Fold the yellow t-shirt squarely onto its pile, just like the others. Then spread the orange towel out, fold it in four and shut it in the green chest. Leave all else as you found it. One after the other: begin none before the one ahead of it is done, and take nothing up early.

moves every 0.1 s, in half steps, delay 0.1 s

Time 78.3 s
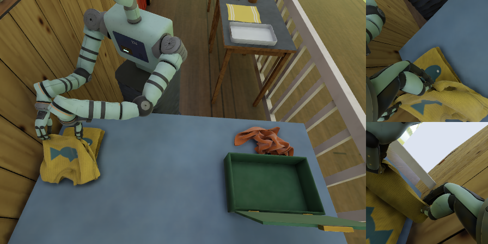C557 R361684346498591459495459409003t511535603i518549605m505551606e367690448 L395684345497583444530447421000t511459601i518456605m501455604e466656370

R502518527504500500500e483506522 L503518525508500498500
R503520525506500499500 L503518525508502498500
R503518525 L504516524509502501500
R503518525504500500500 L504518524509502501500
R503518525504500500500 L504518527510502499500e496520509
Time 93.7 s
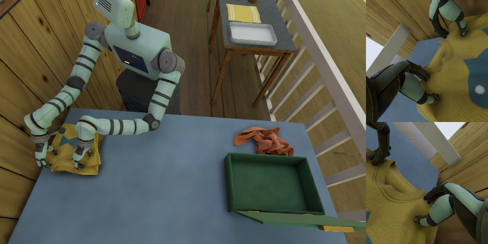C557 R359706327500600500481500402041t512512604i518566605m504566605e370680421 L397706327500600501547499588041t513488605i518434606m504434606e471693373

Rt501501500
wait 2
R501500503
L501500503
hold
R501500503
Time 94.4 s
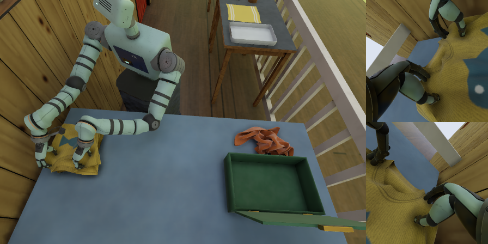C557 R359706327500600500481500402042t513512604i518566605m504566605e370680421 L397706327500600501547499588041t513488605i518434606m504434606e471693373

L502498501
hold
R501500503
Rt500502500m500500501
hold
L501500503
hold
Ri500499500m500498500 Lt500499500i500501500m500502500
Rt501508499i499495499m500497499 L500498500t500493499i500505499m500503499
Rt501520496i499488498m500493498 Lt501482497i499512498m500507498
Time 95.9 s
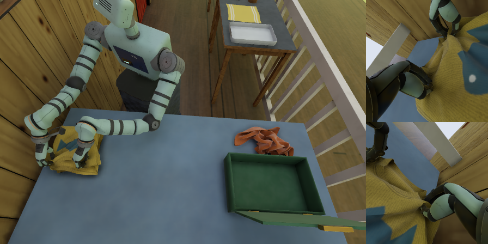C557 R359707327500600500481500402003t514537599i517550603m504555603e370680421 L397707326500600501547499588001t514463599i517452602m504445603e471693373

Rt499494503i500502501 L502498504t499508503m500501501
R501500503t499494503i500502501m500499501 L501500503t499506502m500501501
Rt499494502 Lt499505502i501498501
Ri500501501
R500502504t499494502i500501501m500500501 Lt500503501
L501500503
Lt500503501i500499501
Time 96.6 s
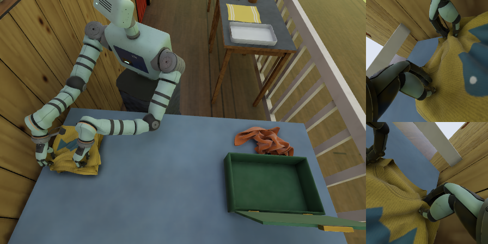C557 R359707327500600500481500402010t513531603i517553605m504553605e370680421 L397707327500600501547500588011t513471603i518448604m504447605e471693373

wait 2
Rt499495501i500501500m500501500 Lt500504501i500498500m500499500
Rt499492501i500504500m500504500 Lt500506501i500495500m500496500
Rt499489501i500506500m500506500 Lt500509501i500492501m500494501
R500500504t499489502i500506501m500506501 Lm500494501
Rt499489502m500506501 Lt499509501i500493501m500494501
R501500503t499490502i500502500m500505501 Lt499509501i500494501
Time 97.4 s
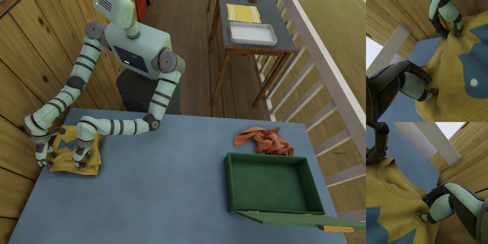C557 R359707327500600500481500402021t513524603i517559605m504558605e370680421 L397707327500600501547500588020t513476604i518443605m504443605e471693373

R501502503t499490501 Lt499509501i500494500m499495500
Rt499493501i500498500m500500501 Lt499506501i500497500m499498500
Ri500499500m500501500 L501498503
Rt500505499i500496499m500498499 Lt500498500i500502500
R500500504t501514497i500491498m500496499 L502500501t501486497i500509498m501504499
Rt502519494i500489496m500494498 Lt502476492i500516496m501508498
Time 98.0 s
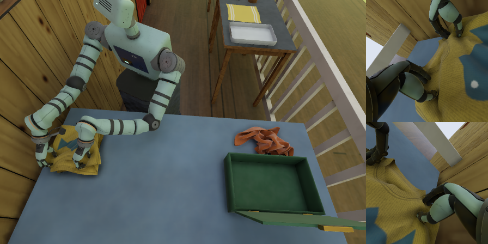C557 R359707327500600500481500402025t513522604i517558605m504560605e370680421 L397707327500600501547499588027t513479604i518440605m503440605e471693373

Rt501516495i500492498 Lt502476491i500516495m501509497
Rt500508498i500497499m500497499 Lt501488496i500509498m500506499
R501500503t499499501i500501501m500499500 L501498503t500501501i500501500m500502500
Rt499496502i500502501m500500501 Lt500506503i499499501m500499501
R501500503t499495502i500503501 L501498503t500507503i500498501m500499501
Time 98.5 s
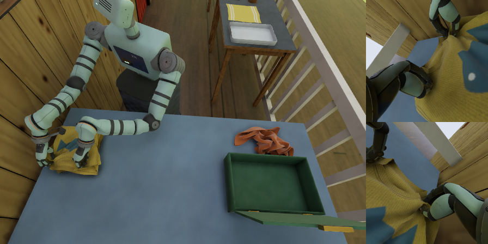C557 R359707327500600500481500402005t514535601i518550603m504555604e370681421 L397707327500600501547499588000t513460599i518453603m504448603e471693373

R501502503t499494502i500503501 Lt500507503i500497501m500499501
Rt499494502 Li500497501
Rt499494502m500501501 L501500503t500505502m500499501
Rt499494502i500501501 Li500497501
Rt499494502 Lt499504501
Rt499494502 Lt499504501i500497501
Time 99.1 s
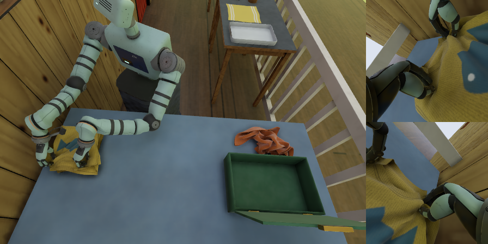C557 R359707327500600500481500402010t514532602i518554605m504555605e370680421 L397707327500600501547500588007t513468603i517450604m504447604e471693373

Rt499492502i500501500 Lt499507501i500496501m500498501
Rt499491502i500502500 Lt500508502i500495501
Rt499493502i500499500m500500501 Lt500506502i500497501m500500501
Ri500499500m500498500 Lt500506502
Rt499498501m499500500 Li500498501
R500502504t500505499i500495499m500498500 Lt499506501m499499501
R500500504t500510497i500492498m500496499 Lt499504501m499500501
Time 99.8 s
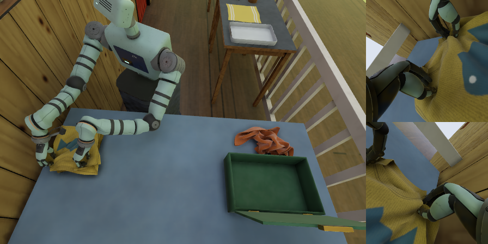C557 R359707327500600500481500402012t514529603i518554605m503555605e370680421 L397707327500600501547500588012t513472604i517448605m504447605e471693373

Rt501519492i499486495m501493497 L499500502t500498500i500501500m500501500
R501502503t502523489i499485493m500491496 L500500500t501489497i500507498m500504499
Rt501517492i499489495m500493497 L502500501t502481493i500512496m501506497
Rt501514494i500490496m500496499
Rt503524487i500483492m500493498 Lt502481491i499512495m500507497
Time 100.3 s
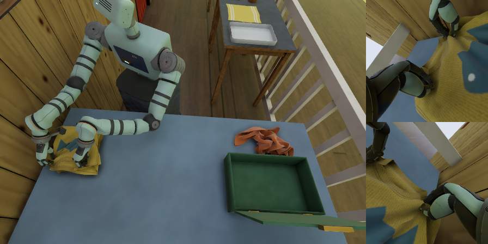C557 R359707327500600500481500402000t514536602i516548604m503550603e370681421 L397707327500600501547499588000t514461601i518454603m504451604e471693373

Rt503523487 Lt502486493
Rt503521489i499484493 L501498503t503488494i499510496m500504499
Rt502519490i497486494 L501500503t501511505i501495502m500496503
Rt503523487i497483492m501491497 Lt501510504
Rt504523486i498482491 Lt501502501i501501500m500499501
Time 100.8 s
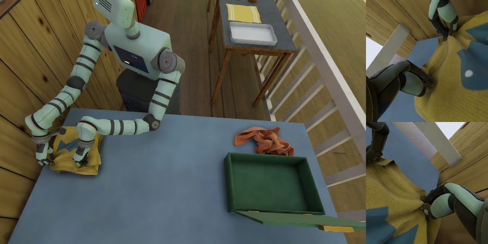C557 R359707327500600500481500402000t513539601i518547604m503549603e370681421 L397707327500600501547500588000t512462602i517453604m504453604e471693373

R498502503t505527482i499478488m501489495 Lt500502502i501500501m500501501
Rt506528482 Lt500500502i500502501m500503501
Rt505528481i498478488 Li500502501m500503501
R501502503m501489495 Lt500497501i500503501m500504501
Lt500496500i500505500m500505500
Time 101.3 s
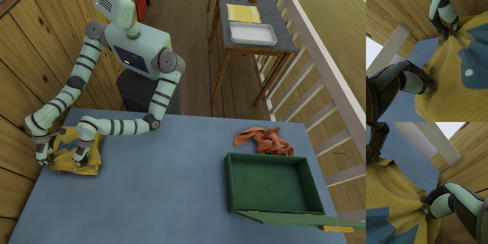C557 R359707327500600500481500402000t512539601i518546604m503549604e370681421 L397707327500600501547500588000t513464605i518454605m504455605e471693373

Rt506528481 Li500506500m500505500
Lt500496499i500507498m500506499
Lt502483494i499511496m500505497
Rm500488494 Lt504468484i498520490m501510494
Lt508457472i496527483m501513491
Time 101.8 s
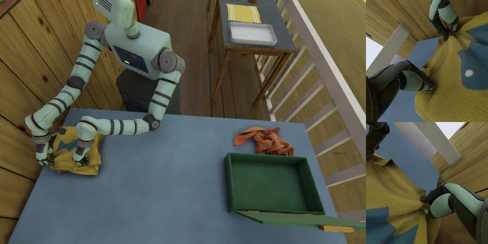C557 R359707327500600500481500402000t512539601i518546604m504549604e370681421 L397707327500600501547500588000t512462605i518458606m503460605e471693373

Lt508460473
Lm502511493
Lt508465475i496524485
L501502503
Lt508467476
Li496524485
hold
hold
hold
hold
hold
hold
Lt508469477
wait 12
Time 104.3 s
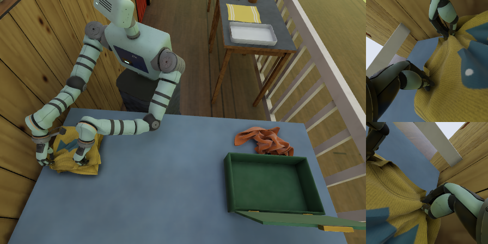C557 R359707327500600500481500402000t512539601i518546604m503549604e370681421 L397707327500600501547500588000t512452601i518460605m504462604e471693373

Lt507470478
hold
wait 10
L501494503
L502488501t507477484i497519488m500503498
L502484501t504496497i499506496m500495502
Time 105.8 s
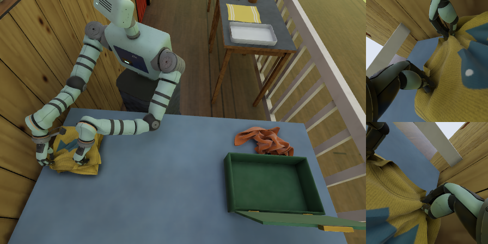C557 R359707327500600500481500402000t512539601i518546604m503549604e370681421 L397707327500600501547500588000t511450601i518462604m504466601e471693373

L499480502498502499500t502510503i500498501m499492504
L499480502t501519504i500491502m499486505
L500482500500502500500t501514504i500494502m499490505
L501482498500502500500t501519504i500491501m499485505
L499484497500504500500t500515504i500495502m499489506
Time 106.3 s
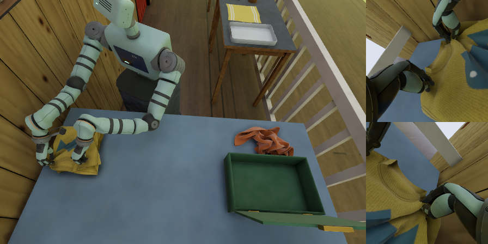C557 R359707327500600500481500402000t512539601i518546604m503549604e370681421 L397703326500600500548500587000t512454600i518459604m504465600e470692372

L498488496500506500500t500520503i501489502m499487505
L499492494500506500500t499516504i501493503m499487507
L498494492500506500500t499522504i502487503m498481507
L497496491498506499500t499518504i503490504m498486508
L495496490500504500500t498523504i502484504m498482508
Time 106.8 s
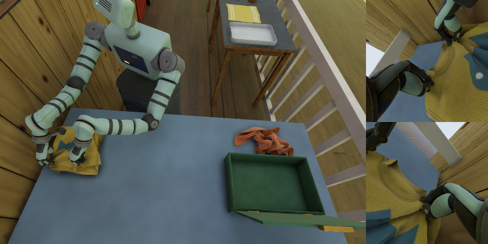C557 R359707327500600500481500402000t512539601i518546604m503549604e370681421 L396701324500600500553500585000t512456598i519459604m504465597e470689371

L495496490500504500500t498517504i502491503m497485508
L495496490500506500500t498512501i500493500m499488502
L495496490500506500500t500511501i499490499m500487500
Lt501515501i498485499m501484500
Lt501514501i499486499m501485500
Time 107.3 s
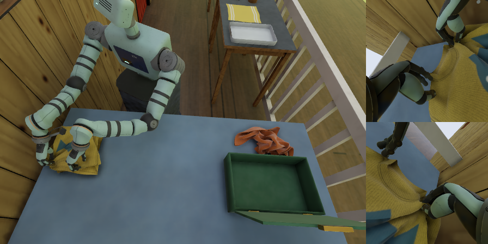C557 R359707327500600500481500402000t512539601i518546604m503549604e370681421 L395700321501600500557499582025t511480602i520441607m502442605e469687369

Li499491499
Lt501505501i499497499
hold
L499504502t501500501i499500499m501500500
L499512502m501500500
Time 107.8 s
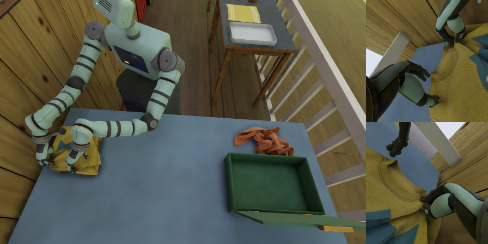C557 R359707327500600500481500402000t512539601i518546604m503549604e370681421 L395700321500600500557500582049t512492604i519430606m503430606e469686369

L501514503499502502500
L502514501
L502514501
L502516501
L499510502
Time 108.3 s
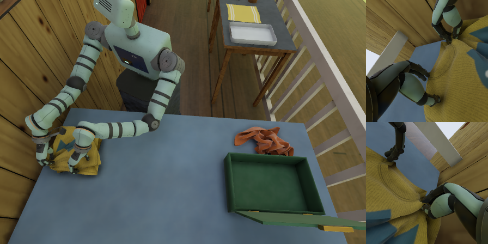C557 R359707327500600500481500402000t512539601i518546604m503549604e370681421 L395705321500600500558500582048t513491604i518430605m504430606e471689370

hold
hold
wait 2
L501500503
hold
hold
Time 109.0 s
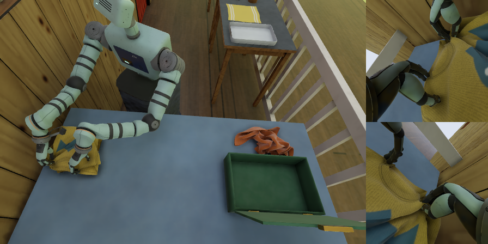C557 R359707327500600500481500402000t512539601i518546604m503549604e370681421 L395707321500600500558500582048t512491604i518430605m504430606e471689370

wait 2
L500500500
Lt501498500i500502500m500502499
L501498503t501494500i500504500
L501500506t501486499i499509500m500504499
Lt501479497i499513499m500507499
L502498504t501481496i499512498m500507499
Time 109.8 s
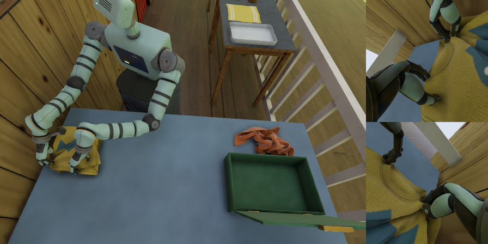C557 R359707327500600500481500402000t512539601i518546604m503549604e370681421 L395707321500600500558500582044t513489604i518432605m504432605e471690370

Lt501485496i500511497m500508499
L502500504t500492499i500507499m500507500
Lt500499500i500503500
L502498504t500501501
L502498504t500502501m500502500
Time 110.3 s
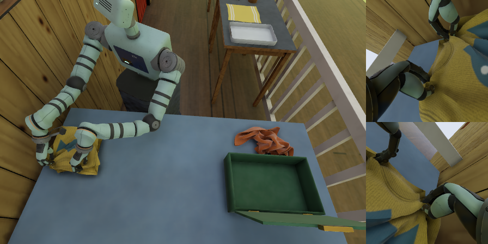C557 R359707327500600500481500402000t512539601i518546604m503549604e370681421 L395707322500600500558500582010t514468601i517447603m504442604e472690371

L502500504
Lt500498500i500503500m500503500
L502500504t500497500i500504500m500503500
Lt500492498i500508498m500505499
L502500504t500491497i500509497m500505499
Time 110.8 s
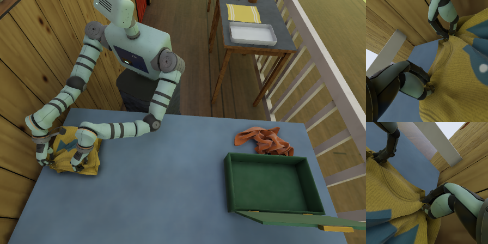C557 R359707327500600500481500402000t512539601i518546604m503549604e370681421 L396708322500600500558500582008t514467602i517448604m504446604e472691371

L501500506t500491497i500509497m500505499
hold
L502500504
L502500504t500493497i500508498m500503499
Lt500492497
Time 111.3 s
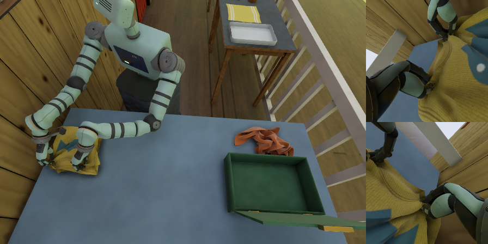C557 R359707327500600500481500402000t512539601i518546604m503549604e370681421 L396708323500600500558501582000t514463601i517450604m504450604e472691371

L501500506i500509497m500504499
Li499509497
L501500506t500492497i499510497m500504499
Lt500491497
hold
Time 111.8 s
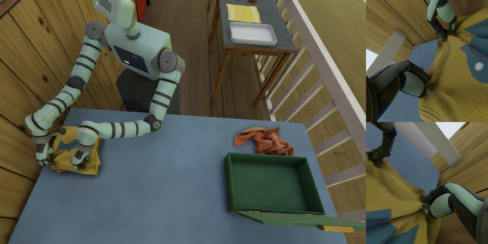C557 R359707327500600500481500402000t512539601i518546604m503549604e370681421 L396707323500600499558501582000t514463601i517451604m503452604e473692371

Lt501490496i500511496m500504499
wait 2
R500498504 L501496503t500490496m501504499
R500484504499500502500e502476501 L501482503e501478503
R500462504e505446503 L501462503e502454508
R501444506e507424504 L501444506497500501500t500489496i499512496e501438510
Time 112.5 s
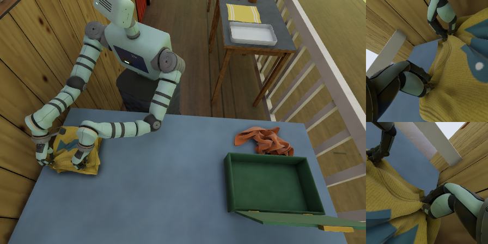C557 R359706327500600500481500402000t512539601i518546604m503549604e371680421 L396706323500600500558500582000t515463602i518451605m504454604e473690371

R505440508i498479488e508420503 L503440507e499438509
R501450506e509422501 L502452504t500489495m500503498e498442511
R501462503e509424501 L501462503t500488494i498513495m500504498e498444511
R501466503e511424502 L499466502e498446511
R501464503e513418499 L500466500t500488495e498444511
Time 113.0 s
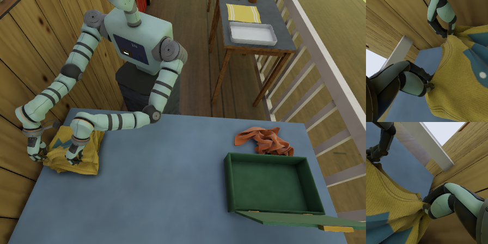C557 R359693327499600499481499402000t512539601i518546604m503549604e373660423 L397692324500600499558501582000t514463602i518451605m504455604e473674374

R501468503e517410496 L502468501m500503499e498446511
R501482506e520408494 L502480504502500501500e498454511
R503494507501500498500e513442494 L502496504
R500500507e507480497
Re501500498
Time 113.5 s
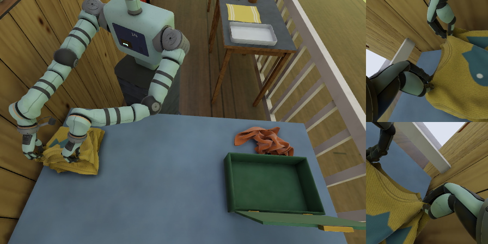C557 R359687327500600500481500402000t512539601i518546604m503549604e376639422 L397687324499600499558501582000t514463603i517451605m504455604e474663377

R501492503
L501494503
hold
hold
hold
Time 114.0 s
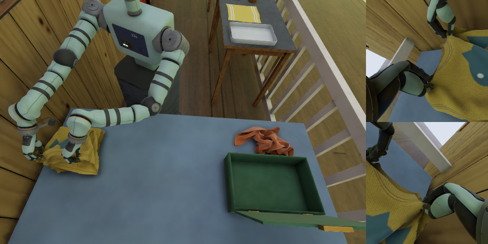C557 R359687326500600500481500402000t512539601i518546604m503549604e377640422 L396687323499600500558501582000t514463603i517451605m504455604e474664376

hold
R502486508497500501500 L501486506498500499500
R503474514494500501500 L502474508496498500500
R503464518493500500500 L501464513494496501500
R504454519491500499500 L503454518493496500500
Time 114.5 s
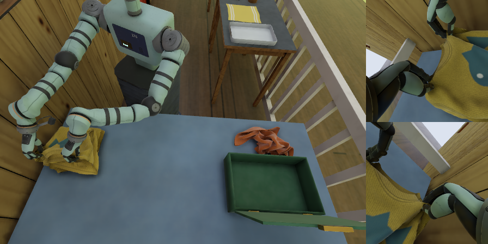C557 R359685327500600498481498402000t512539601i518546604m503549604e375645424 L397685324500600498557502582000t514463603i517451605m504455604e474664376

R505444522490500501500 L504444519490496501500
R505436522488500500500 L506436520487496501500
R506434520488498500500e477508514 L505432522487496501500
R506432520487498501500e464498515 L505432522488496500500t501487494
R504432519487498501500e460492515 L506434520488494500500
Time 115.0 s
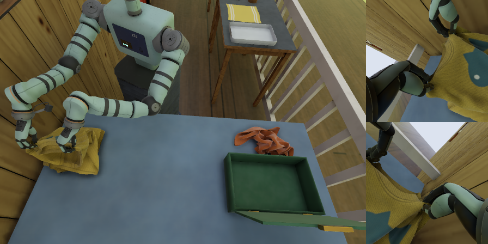C557 R360672331500599489481489402000t512539601i518546604m503549604e371654428 L397672328499599489554510584000t514463603i517451605m504455604e473663376

R505434518487498501500e470490509 L504434519487494501500
R506434516487498501500e482492505 L504434519487496501500
R506430516486498500500 L507432519486496500500
R507430514486498500500 L509432515486496500500
R507432514487498501500 L507432514487496501500
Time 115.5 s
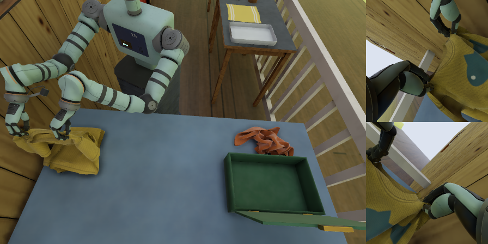C557 R361652335499597475483475405000t512539601i518546604m503548604e364654431 L399652332498597476550522584000t514463603i517451605m504455604e469659376

R507432514487498501500 L506434513487496501500
R507432512486498503500 L506432513486498500500e488470492
R508432510484498502500 L507432512486498500500e492468490
R508432510484498502500 L508432510486498500500
R508432510486496503500 L509432508484498502500
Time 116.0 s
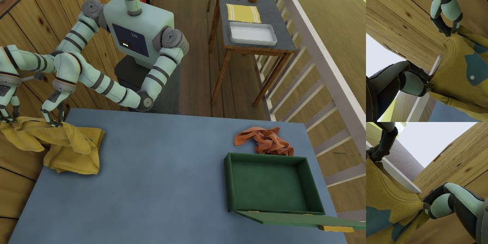C557 R363634338498593463486463408000t512539601i518545604m503548604e362650431 L400634335498593464547533582000t514463603i517451605m504455604e465652375

R509432508486496503500 L508434510484498502500
R511432509484498502500 L509434508484496502500
R511434509484498502500 L509432508484496502500
R509432508484498502500i498479488 L509432508484498502500
R509432508484498502500 L509432508484498502500e502460489
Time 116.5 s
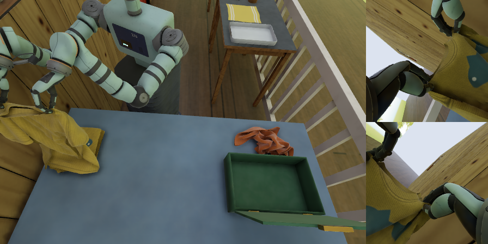C557 R365616339497587450489450414000t512539601i518545604m503548604e361644429 L402616336498587450544545577000t514463603i517451605m504455604e462644374

R512432508484496502500 L512432508484498502500e505458489
R512434508483496504500 L513432506484498502500e504460491
R512432508483498504500 L513432506483496504500e503462492
R512434508484498502500 L512434508483496504500e505460492
R513432506483498504500 L510434506483498504500
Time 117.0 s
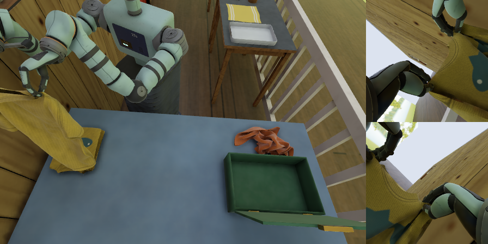C557 R368598340496578438493438422000t512539601i518545603m503548604e361637428 L405598337497579438541557571000t514463603i517451605m504455604e461633372

R511434505483498504500 L511436505484498502500
R508442505484498502500 L512442503486498503500
R508450505487498501500 L509450504488500504500
R508462503490498501500 L508462505489500502500
R508472503492498502500 L507472504
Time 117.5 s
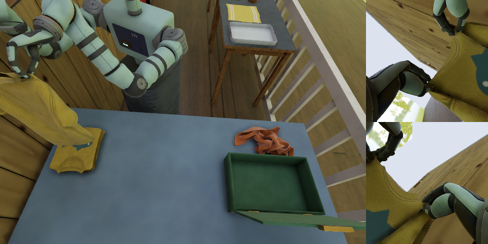C557 R370582340496569428496428431000t512539601i518545603m503548604e362630426 L407582337496569428538567563000t514463602i517451605m504455604e463623371

R505484503 L503484502497500501500
hold
Rt506528481
R501498503
hold
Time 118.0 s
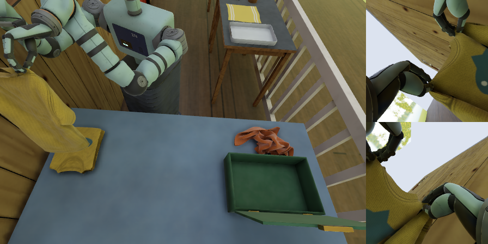C557 R371578340496566425497425434000t512539601i518545603m503548604e362628426 L408578337496567426538569561000t514463602i517451605m504455604e463621370

L502496504
hold
hold
hold
hold
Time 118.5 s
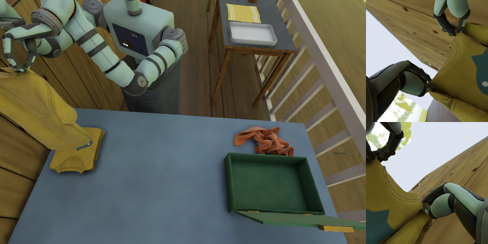C557 R371578340496566425497425434000t512540601i518545603m503548604e362628426 L408578337496567426538569561000t514463602i517451605m504455604e463621370

hold
hold
B500503505
B500510518
B499519533
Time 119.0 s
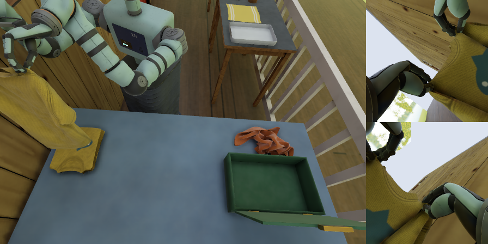C557 R371578340496566425497425434000t512540601i518545603m503548604e363628425 L408578337497567426538569561000t514463602i517451605m504455604e464621370

B498528547
B497534558
L517496499499500502500 B497538565
L506496506 B497540568
B496540568
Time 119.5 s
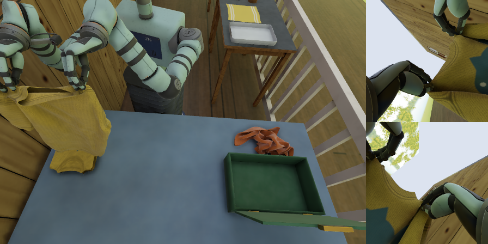C557 R415579320510567426510425434000t512540601i518544603m503548604e389628403 L451579324510567427525570567000t514463602i517451605m504455604e499622368

B496537564
B497532556
B498525544
B499517529
L486496503 B500508513
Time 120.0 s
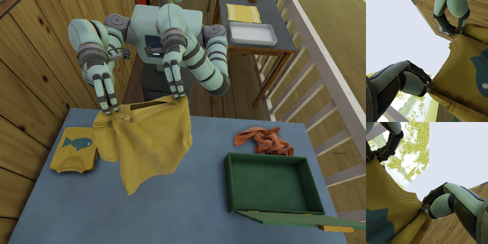C557 R470578309526566430524425438000t512540601i518544603m503549604e425628383 L505578321526567431510570571000t514463602i517451605m504455604e541622374

hold
hold
hold
hold
hold
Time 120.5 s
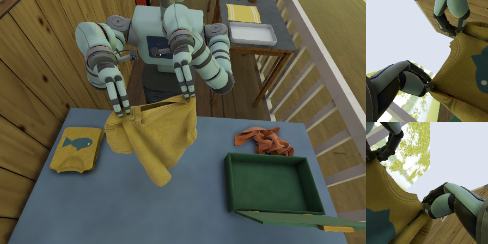C557 R472579308528566431525425439000t512540601i518544603m503549604e429628382 L507578321528567431509570571000t514463602i517451605m504455604e545621375

hold
hold
hold
hold
hold
